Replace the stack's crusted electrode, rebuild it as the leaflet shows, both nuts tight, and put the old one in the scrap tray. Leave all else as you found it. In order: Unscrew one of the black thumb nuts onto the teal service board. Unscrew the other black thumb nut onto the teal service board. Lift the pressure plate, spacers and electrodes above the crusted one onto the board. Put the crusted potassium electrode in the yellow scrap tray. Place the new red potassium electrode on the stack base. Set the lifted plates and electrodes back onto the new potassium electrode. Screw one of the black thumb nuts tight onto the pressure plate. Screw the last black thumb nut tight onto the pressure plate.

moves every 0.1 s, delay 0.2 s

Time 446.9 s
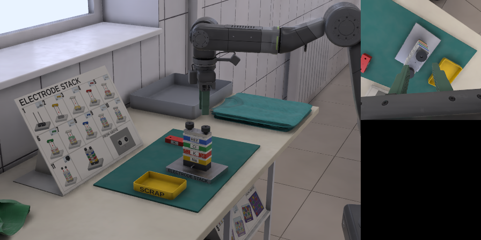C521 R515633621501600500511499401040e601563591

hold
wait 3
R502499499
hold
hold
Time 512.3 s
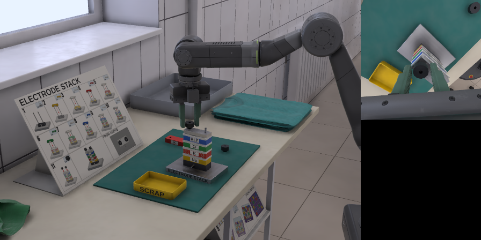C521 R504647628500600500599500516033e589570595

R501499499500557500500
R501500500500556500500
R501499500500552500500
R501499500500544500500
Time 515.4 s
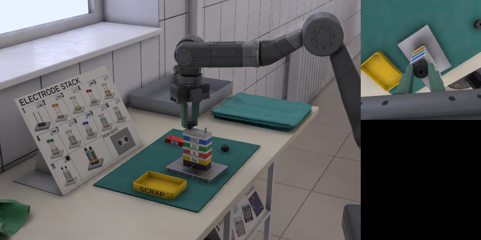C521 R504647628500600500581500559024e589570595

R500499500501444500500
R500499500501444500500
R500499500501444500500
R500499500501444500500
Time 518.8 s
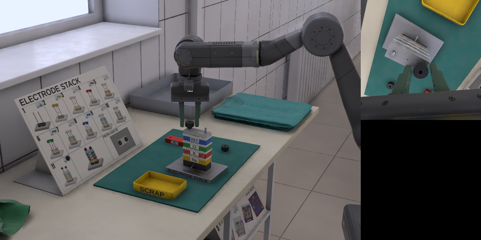C521 R504647628500600500400500506033e589570595

R501499500500553500500
R501499500500553500500
R501499499500553500500
R501499500500553501500
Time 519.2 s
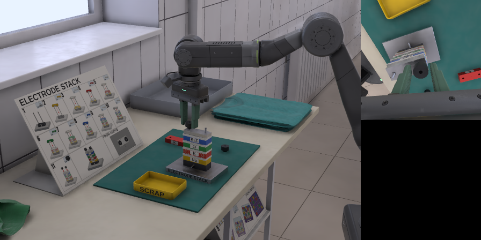C521 R504647628500600500437500577033e589570595

R501499500500554501500
R501499500500554500500
R501500499500553500500
R501500499500553500500
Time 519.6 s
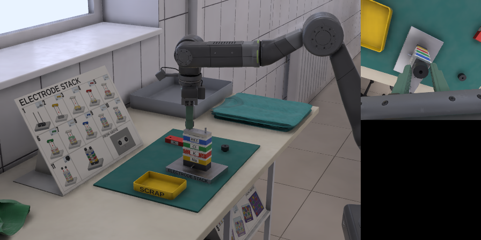C521 R504647628500600500513500599033e589570595

R501499500500551500500
R501499500500547500500
R501499500500534501500
R501499499500515501500
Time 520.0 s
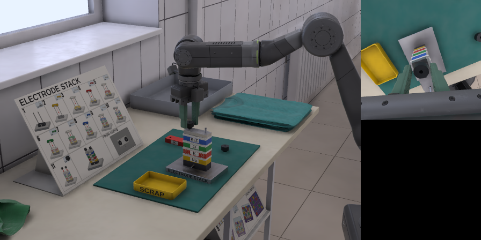C521 R504647628500600501575499567033e589570595

hold
R501500500500500500500
hold
R501499500500500500494
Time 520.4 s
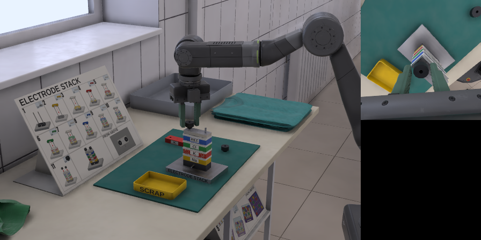C521 R504647628500600501595500532033e589570595

hold
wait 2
R501499499500500500494
hold
R501499499500500500494
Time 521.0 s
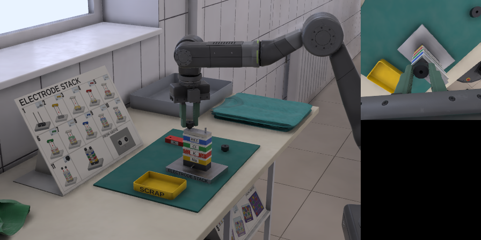C521 R504647628500600500595500532027e589570595

hold
R501499499500497500500
R501499499500491500500
R501499499500479500500
R501498499500465500500
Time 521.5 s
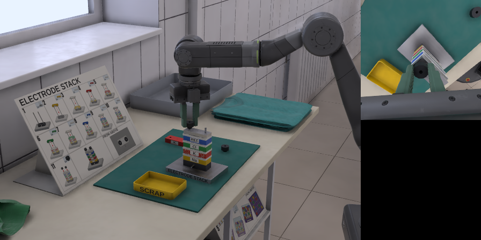C521 R504647628500600501594500534024e589570595

R501498499500454500500
R501498499500447500500
R501497499500443500500
R501497499500442500500
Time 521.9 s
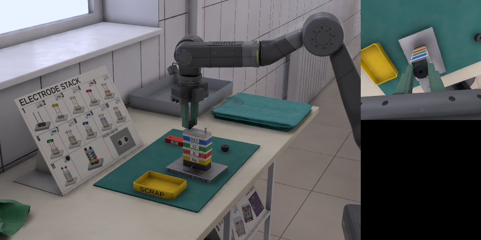C521 R504647628500600500567500574024e589570595

R501496499500442500500
R501496499500442500500
R501496499500442500500
R501496499500442500500
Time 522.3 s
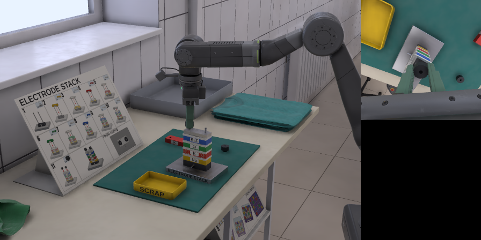C521 R504647628500600500486500599024e589570595

R501496499501442500500
R501496499501442500500
R501496499500442500500
R501496499500442500500
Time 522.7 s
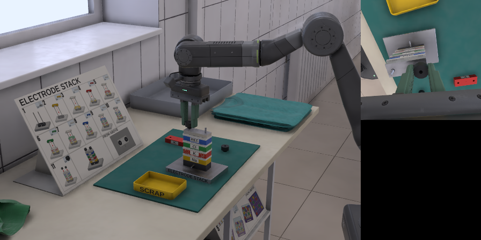C521 R504647628500600500414500551024e589570595

R501496499500442500500
R501500500500442500500
R500501500500445500500
R501500500500450500500
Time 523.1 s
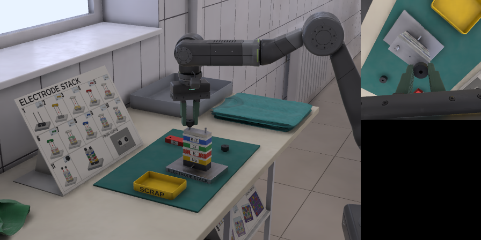C521 R505646628500600500406500466024e589570595

R501499500500463500500
R501499500500483501500
hold
R501499499500500500500
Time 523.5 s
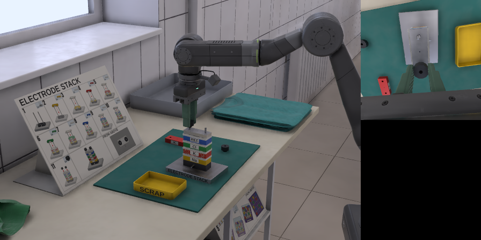C521 R504646628500600500453500412024e589570595

hold
hold
R501491500
R500483500500502500500
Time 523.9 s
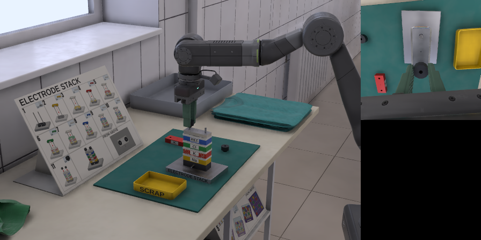C521 R504646628500600500456500410024e589570595

R496480503500510500500
R491484506500520500500
R484500511500535500500
R478517515500547500500
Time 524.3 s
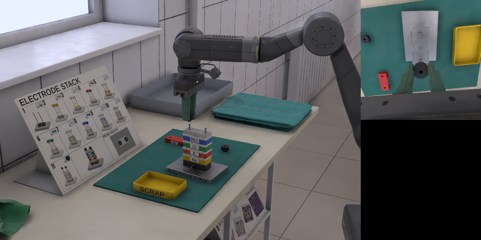C521 R504641628500600500453500412024e589570595

R475527517500552500500
R476530516500552500500
R476533516501552501500
R476536516501552501500
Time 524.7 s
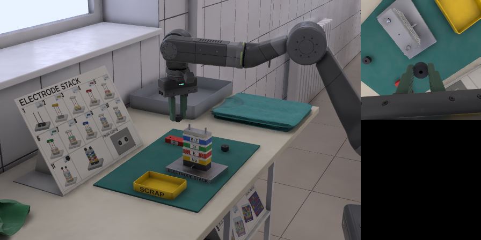C521 R494645635501600500408500462024e579578599

R479539514500545500500
R484541511500536500500
R491535506500522501500
R497524502500509501500
